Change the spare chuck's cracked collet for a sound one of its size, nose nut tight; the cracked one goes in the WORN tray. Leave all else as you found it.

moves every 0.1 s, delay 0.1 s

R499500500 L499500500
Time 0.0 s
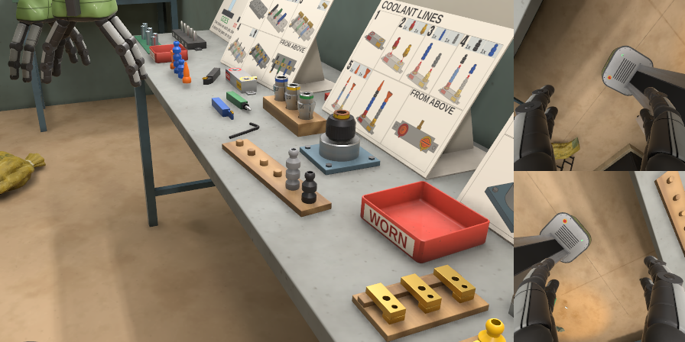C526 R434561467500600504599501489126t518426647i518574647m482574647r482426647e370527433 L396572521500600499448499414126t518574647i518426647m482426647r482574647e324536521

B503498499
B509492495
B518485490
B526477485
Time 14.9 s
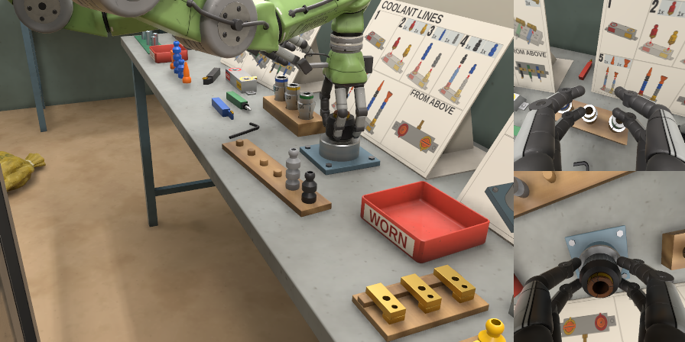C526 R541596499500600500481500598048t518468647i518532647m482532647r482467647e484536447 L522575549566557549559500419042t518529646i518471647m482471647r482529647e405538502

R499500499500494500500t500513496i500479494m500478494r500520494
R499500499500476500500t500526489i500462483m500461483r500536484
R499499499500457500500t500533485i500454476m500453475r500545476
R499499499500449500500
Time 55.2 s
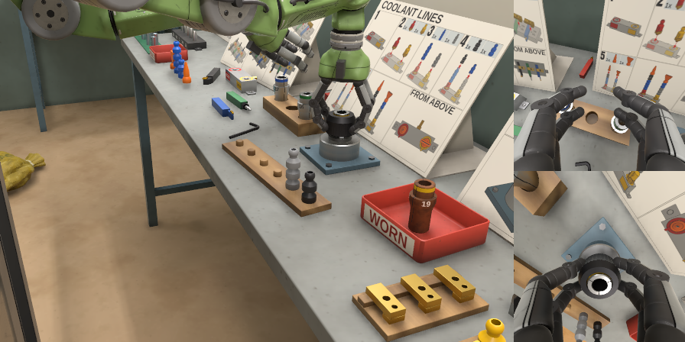C526 R541595499500600500595500467038t518473645i518527645m482528646r482473646e484528447 L523576551564560548560500420037t518527646i518474646m482469647r482531646e407541503

Ri504456477m504455476r504544478
R498499498500500500500i504456477m504455476r504544478
Ri504456477m504455476r504544478
Ri504456477m504455476r504544478
Ri504456477m504455476r504544478
Ri504456477m504455476r504544478
Ri504456477m504455476r504544478 L499499497
Ri504456477m504455476r504544478
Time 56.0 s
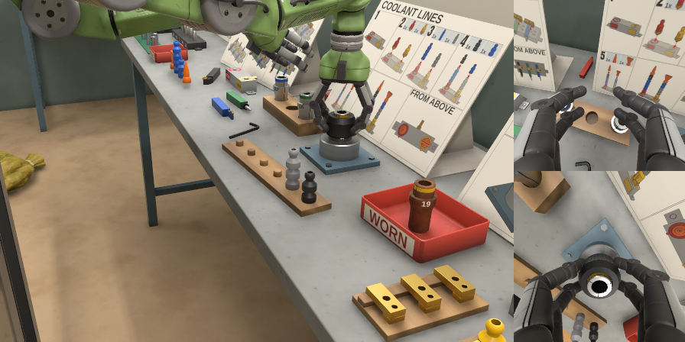C526 R541596499500600500596500472038t518473645i518527645m482528646r482473646e484528447 L523576551564560548560500420037t518527646i518474646m482469647r482531646e407541503

Ri504456477m504455476r504544478
Ri504456477m504455476r504544478
Ri504456477m504455476r504544478
R498499498500502500500i504456477m504455476r504544478
R498499498500512500500i504456477m504455476r504544478
R498499498500523500500i504456477m504455476r504544478
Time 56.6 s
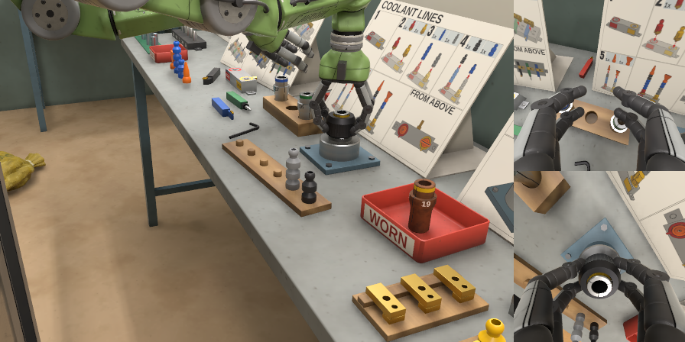C526 R541596499500600500596500471038t518473645i518527645m482528646r482473646e484528447 L523576551564560548560500420037t518527646i518474646m482469647r482531646e407541503

R498499498500536500500i504456477m504455476r504544478
R498499498500547500500i504456477m504455476r504544478
R498499498500552500500i504456477m504455476r504544478
R498499498500553500500i504456477m504455476r504544478
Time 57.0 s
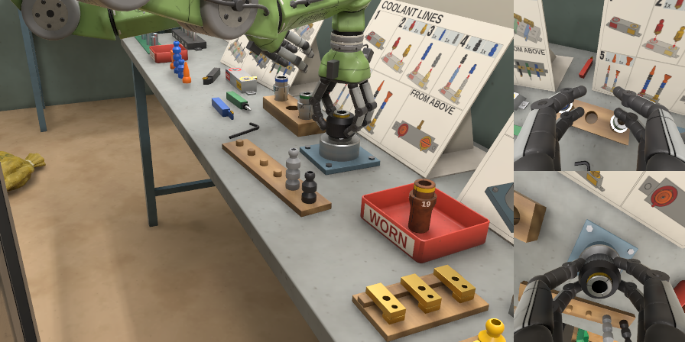C526 R541596499500600500570500429038t518473645i518527645m482528646r482473646e484530447 L523576551564560548560500420037t518527646i518474646m482469647r482531646e407541503

R498499498500553500500i504456477m504455476r504544478
R498499498500553500500i504456477m504455476r504544478
R498499499500553500500i504456477m504455476r504544478
R498499499500552500500i504456477m504455476r504544478
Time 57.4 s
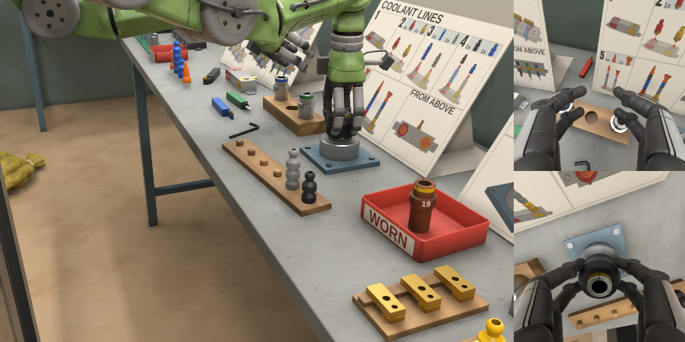C526 R541596499500600500508500400038t518473645i518527645m482528646r482473646e484532447 L523576551564560548560500420037t518527646i518474646m482469647r482531646e407541503

R498499499500552500500i504456477m504455476r504544478
R498499499500553501500i504456477m504455476r504544478
R498499499500553501500i504456477m504455476r504544478
R498499499500553500500i504456477m504455476r504544478
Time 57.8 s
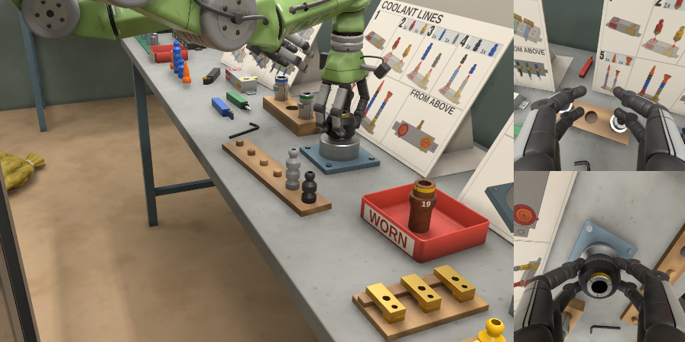C526 R541596499500600501428500430038t518473645i518527645m482528646r482473646e484534447 L523576550564560548560500420037t518527646i518474646m482469647r482531646e407541503

R498499499500552500500i504456477m504455476r504544478
R498499499500551500500i504456477m504455476r504544478
R498499499500552500500i504456477m504455476r504544478
R498499499500552500500i504456477m504455476r504544478
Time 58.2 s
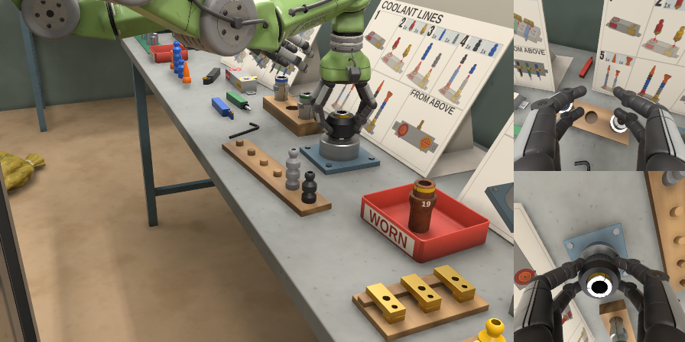C526 R541596499500600500400500492038t518473645i518527645m482528646r482473646e484536447 L523576550564560548560500420037t518527646i518474646m482469647r482531646e407541503

R498499499500552501500i504456477m504455476r504544478
R498499499500551501500i504456477m504455476r504544478
R498499499500551500500i504456477m504455476r504544478
R498499499500552500500i504456477m504455476r504544478
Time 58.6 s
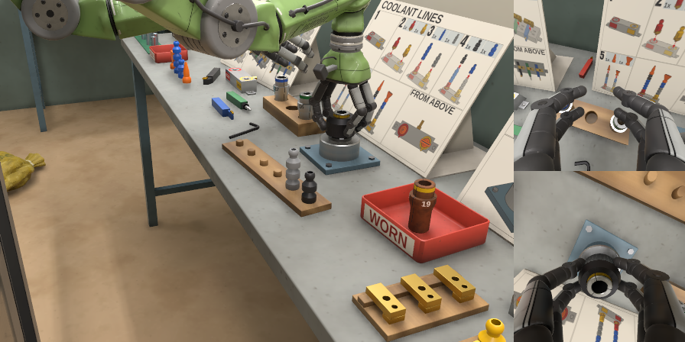C526 R541596499500600500424500565038t518473645i518527645m482528646r482473646e484537447 L523576550564560548560500420037t518527646i518474646m482469647r482531646e407541503

R498499499501552500500i504456477m504455476r504544478
R498499499501551500500i504456477m504455476r504544478
R498499499500551500500i504456477m504455475r504544477
R499499499500552500500i504456477m504455475r504544477
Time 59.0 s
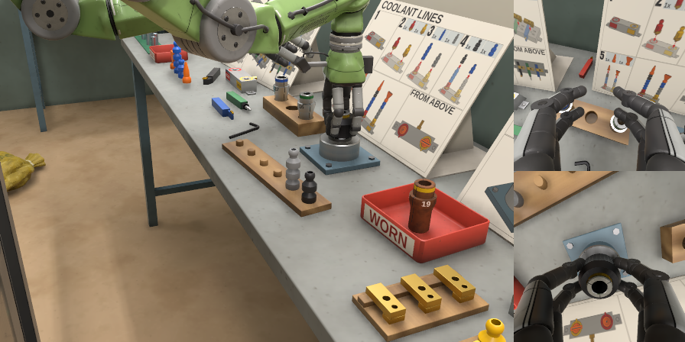C526 R541596499500600500502500600038t518473645i518527645m482528646r482473646e484538447 L523576550564560548560500420037t518527646i518474646m482469647r482531646e407541503

R499499499500552500500i504456477m504455475r504544477
R499499499500551500500i504456477m504455476r504544478
R499499499500551500500i504456477m504455476r504544478
R498499499501548500500i504456477m504455476r504544478
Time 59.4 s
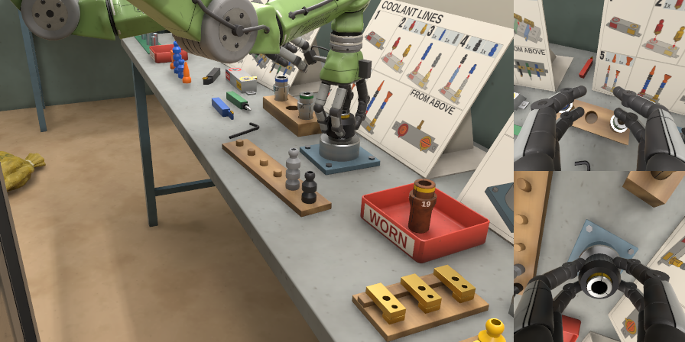C526 R541596499500600499572500570038t518473645i518527645m482528646r482473646e484538447 L523576550564560548560500420037t518527646i518474646m482469647r482531646e407541503

R498499498500530500500i504456477m504455475r504544477
R498499498500511500500i504456477m504455475r504544478
Ri504456477m504455475r504544478
Ri504456477m504455476r504544478
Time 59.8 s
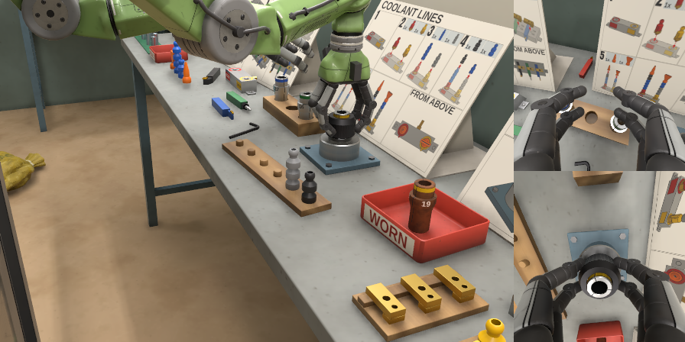C526 R541596499500600500596500529038t518473645i518527645m482528646r482473646e484539447 L523576551564560548560500420037t518527646i518474646m482469647r482531646e407541503

R498499499500499500500t499523491i503465485m503464484r503535485
R498499499500498500500t500508498i501487497m501487497r501513497
R498499498500497500500t500499500i500500501m500500501r500500501
R499500498500497500500t500499500i500501500m500501500r500499500
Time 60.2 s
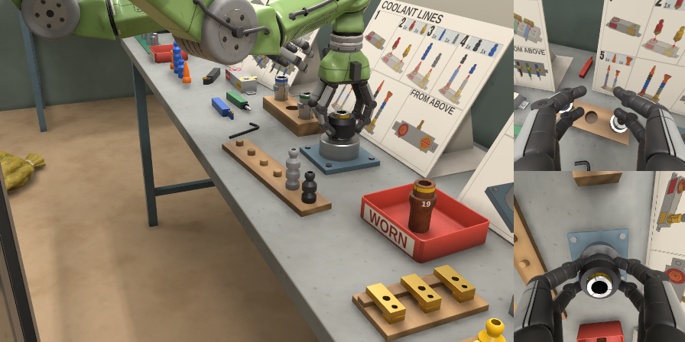C526 R541596499500600500595500530040t519473645i518529646m482529646r482472646e484539447 L523576550564560548560500420037t518527646i518474646m482469647r482531646e407541503

R499500499500497500500t500498500i500501500m500501500r500498500
R499500499500496500500t500498499i500501499m500501499r500498499
R499500499500493500500t500496500i500502500m500502500r500497500
R499500499500476500500r500497500
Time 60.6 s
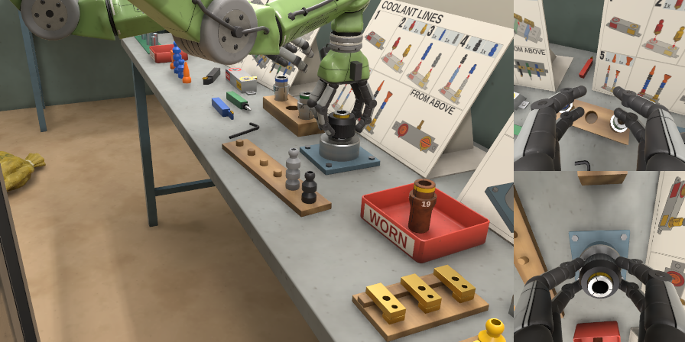C526 R541596499500600500594500535046t519470645i518532646m482532646r482470646e484539447 L523576550564560548560500420037t518527646i518474646m482469647r482531646e407541503

R499499499500457500500t500499500i500501500m500502500r500498500
R499499499500449500500
R499499499500448500500r500499500
R499499499500447500500t500499501i500501500r500499500
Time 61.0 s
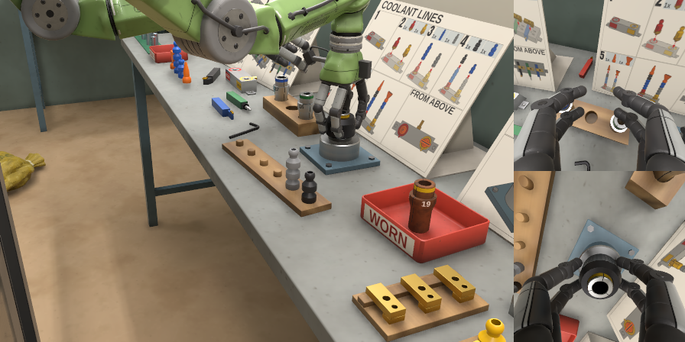C526 R541596499500600500555500584049t519468645i518533646m482533646r482467646e484538447 L523576550564560548560500420037t518527646i518474646m482469647r482531646e407541503

R500499499500447500500t500498501
R500499499500447500500r500499500
R500499499500448500500
R499499499500448500500i500501501r500499501
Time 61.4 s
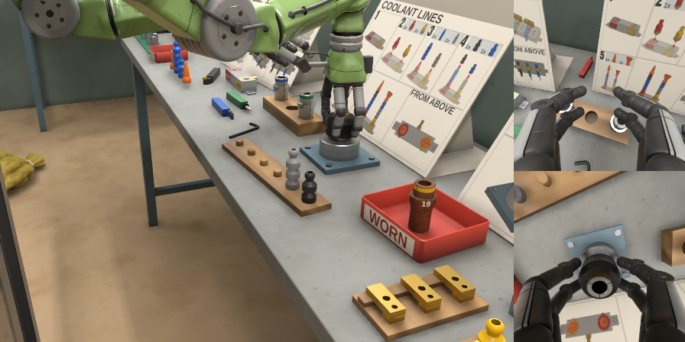C526 R541596499500600500478500597051t519467646i518533646m482534646r482467646e484537447 L523576550564560548560500420037t518527646i518474646m482469647r482531646e407541503

R499499499500447500500m500501501
R499499499500447500500t500499500
R499499499500448500500
R499499499500448500500
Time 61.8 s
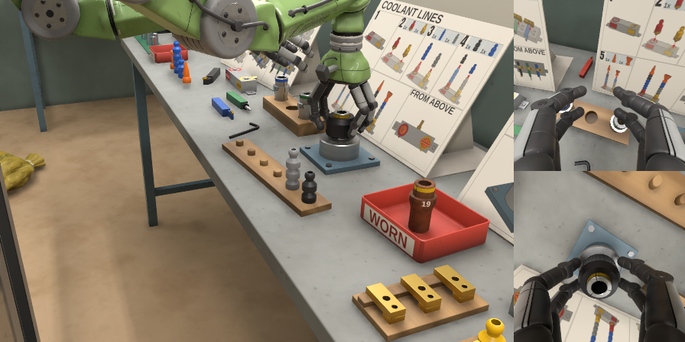C526 R541596499500600500414500552052t519466646i518534647m482535647r482466647e484536447 L523576550564560548560500420037t518527646i518474646m482469647r482531646e407541503

R499499499500447500500
R500499499500447500500
R499500499500448500500
R499499499501448500500
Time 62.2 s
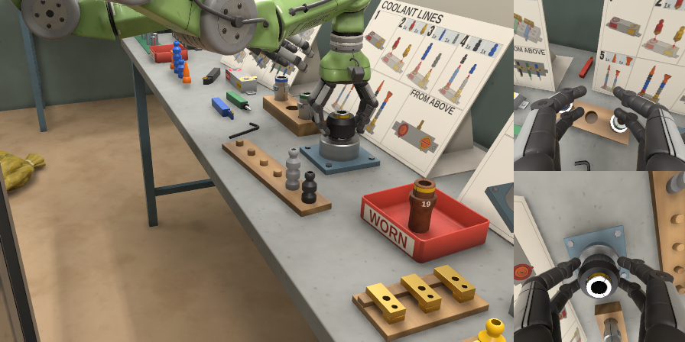C526 R541596499500600500403500474053t519466646i518534647m482535647r482466647e484535447 L523576550564560548560500420037t518527646i518474646m482469647r482531646e407541503

R499500499500447500500
R500499499500447500500
R499499499500448500500
R499499499501448500500
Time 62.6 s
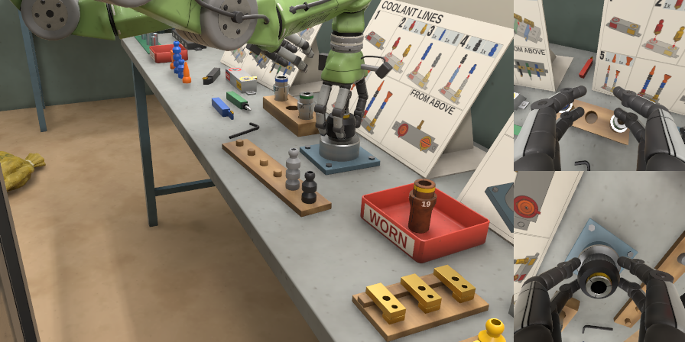C526 R541596499500600500451500413053t519466646i518534647m482535647r482466647e484534447 L523576550564560548560500420037t518527646i518474646m482469647r482531646e407541503

R499499499501447500500
R499499499500447500500
R500499499500451500500
R500499499500470500500
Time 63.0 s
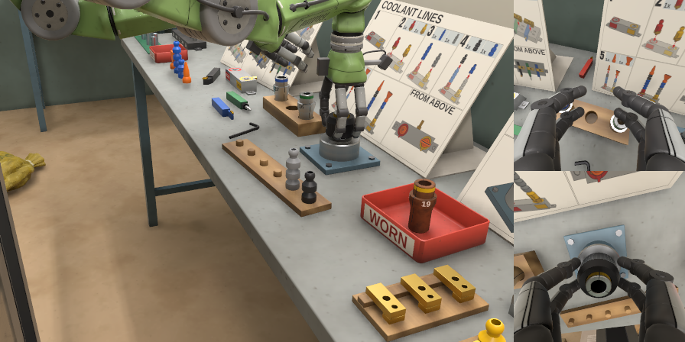C526 R541596499499600500528500404053t519466646i518534647m482535647r482466647e484532447 L523576550564560548560500420037t518527646i518474646m482469647r482531646e407541503

R499499499500490500500
hold
hold
Rt500502501i500497500m500497500r500503500
R499500499500502500500t500508501i500491500m500491500r500509500
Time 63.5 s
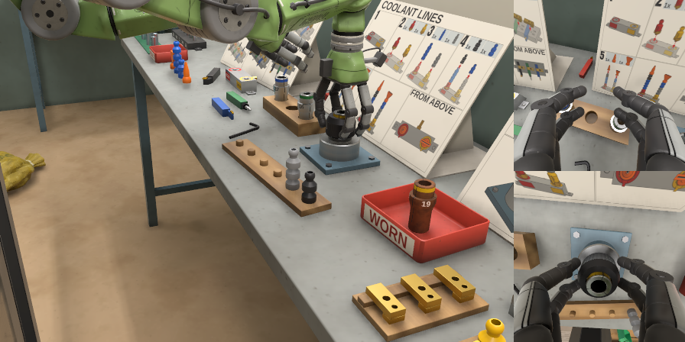C526 R541596499499600500545500411053t519466646i518534647m482535647r482466647e484531447 L523576550564560548560500420037t518527646i518474646m482469647r482531646e407541503

R499500499500503500500t500505501i500496500m500495500r500504500
R500499499500507499500t500509498i500486497m500486497r500514497
R500499499500524499500t500521492i500469488m500471488r500530488
R499499499500543500500t500533485i500455476m500456477r500545476
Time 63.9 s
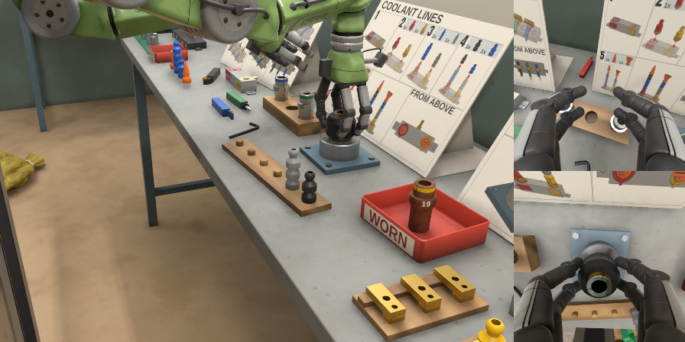C526 R541596499499600500541500409046t519469647i518530647m482530647r482470647e484531447 L523576550564560548560500420037t518527646i518474646m482469647r482531646e407541503

R500499499500551500500t500533485i500454475m500456476r500546475
R500498499500553500500i500455476m500457478r500545476
R500497498500553499500t499531486
R500498498500553499500
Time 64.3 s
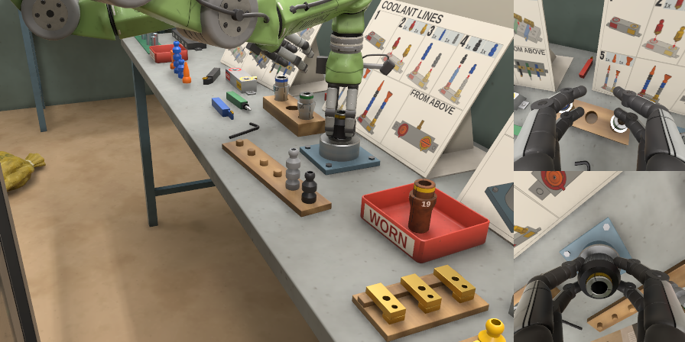C526 R541597499499600500469500405039t520472646i518528646m482526645r482473646e484533447 L523576551564560548560500420037t518527646i518474646m482469647r482531646e407541503

R500498498500553500500
R500497498500553500500
R500498498500553500500
R499498498500553499500
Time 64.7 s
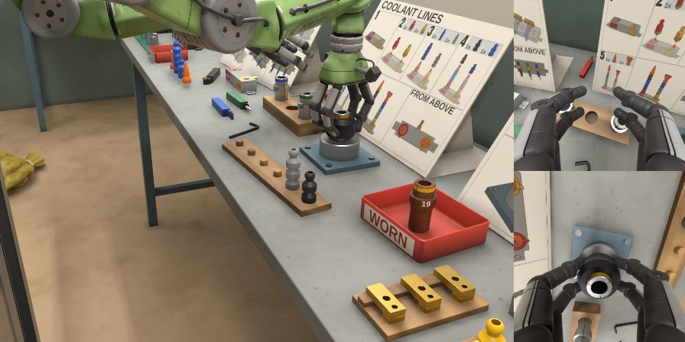C526 R541597499499600500410500456039t520472646i518528646m482526645r482473646e484535447 L523576551564560548560500420037t518527646i518474646m482469647r482531646e407541503

R499498497500553499500
R499498497500552500500
R499498497500553500500
R499498497500553500500
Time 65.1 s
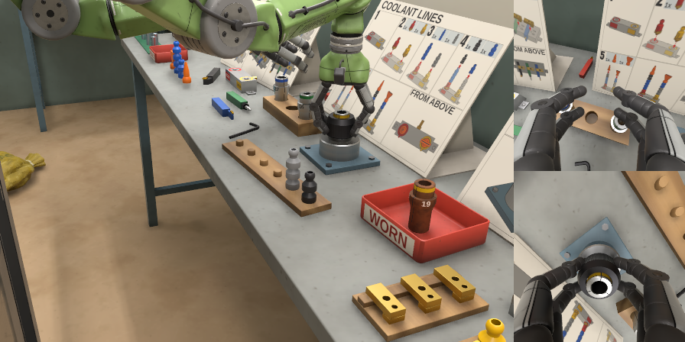C526 R541597499500600500406500534039t520473646i518528646m482526645r482473646e484536447 L523576551564560548560500420037t518527646i518474646m482469647r482531646e407541503

R499498497500553500500 L499498498
R498498497500553500500
R498498498500553500500
R498498498500553500500
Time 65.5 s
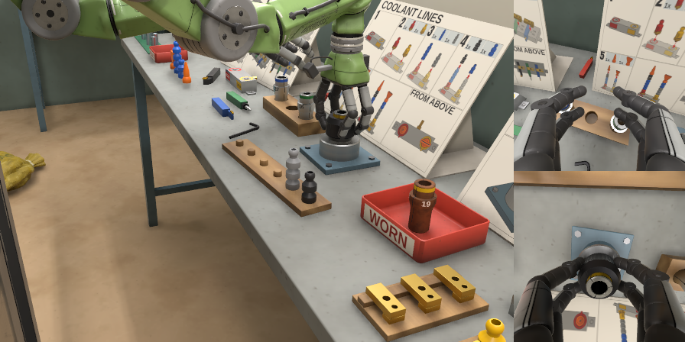C526 R542597499500600500460500591039t520473645i518528646m482526645r482473646e484538447 L523576551564560548560500420037t518527646i518474646m482469647r482531646e407541503

R498498498500553500500
R498498498500553500500
R498498498500553500500
R498498498500553501500
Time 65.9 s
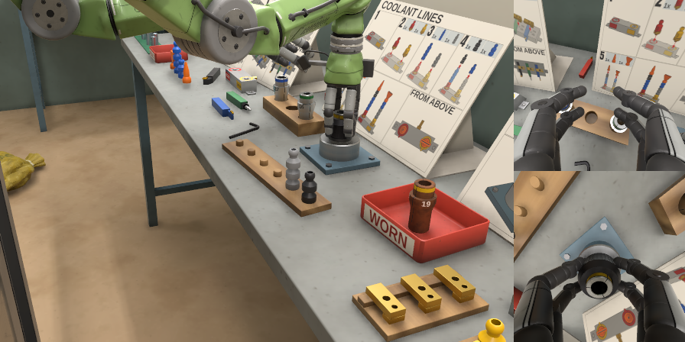C526 R542597499501600500538500592039t520473645i518528646m482526645r482473646e484538447 L523576550564560548560500420037t518527646i518474646m482469647r482531646e407541503

R498498499500553501500
R498498499500549500500
R498497499500530500500
R498497499500510500500
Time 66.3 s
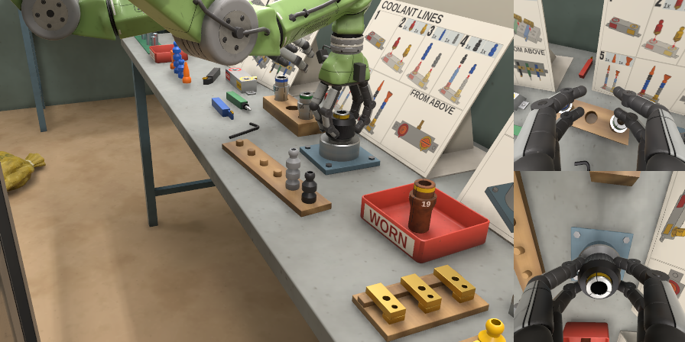C526 R541597499500600500592500538039t520473645i518528646m482526645r482473646e484539447 L523576550564560548560500420037t518527646i518474646m482469647r482531646e407541503

hold
hold
R499498499500499500500t499524491i501464485m501466486r501535485
R499498499500498500500t499508498i500487497m500488497r500513497
R498497499500497500500t500499500i500500501m500500501r500500501
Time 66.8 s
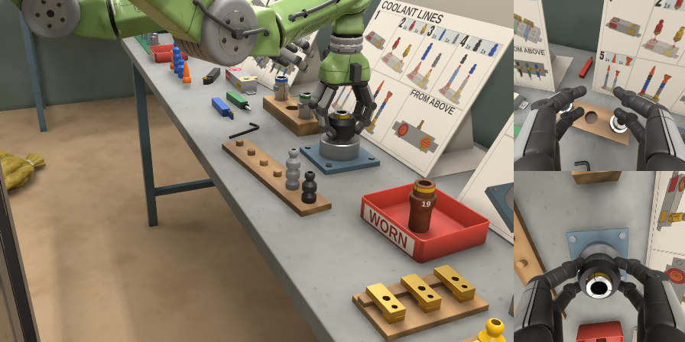C526 R541597499500600500595500530040t520472646i518528646m482526645r482473646e484539447 L523576550564560548560500420037t518527646i518474646m482469647r482531646e407541503

R499498499500497501500t500499500i500501500m500501500r500499500
R499498499500497501500t500498500i500501500m500501500r500498500
R499499499500493500500i500501499m500501499r500499499
R499499499500476500500t500497499i500502499m500502499r500497499
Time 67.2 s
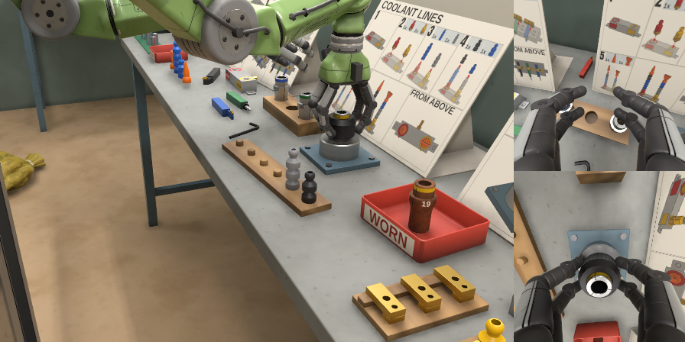C526 R541596499500600500594500534045t520470646i518531647m482529646r482470646e484539447 L523576550564560548560500420037t518527646i518474646m482469647r482531646e407541503

R499499499500457500500i500502499m500502499
R499499499500449500500t500497500m500502500r500498500
R498500499500448500500t500500501i500501500m500502500
R499500499500447500500t500500501r500499501
